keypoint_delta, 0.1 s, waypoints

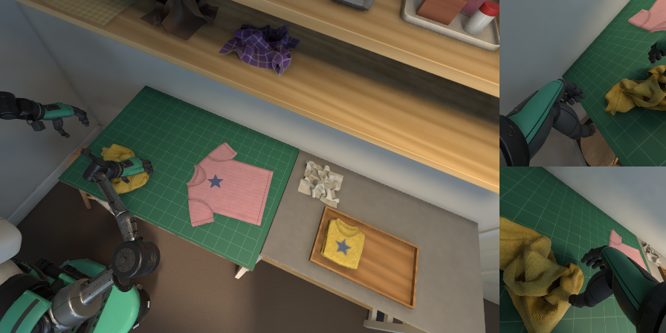R -356 949 459, -1 100 0, 66 0 75, 74, tips 15 2 124, 21 92 125, 4 92 125, -13 92 122, -28 93 108. L -568 821 574, 1 100 -1, -62 0 -79, 60, tips 15 -9 124, 21 -84 125, 4 -84 125, -13 -85 122, -28 -87 109. Base. Camera 1007, 10 87 48, 99 -12 0

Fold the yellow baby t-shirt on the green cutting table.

R498532500500500500500500500t500499500i500500500m500500500r500500500l500500500 L501501500501500504497500496t500500500i500500500m500500500r500500500 B500500500
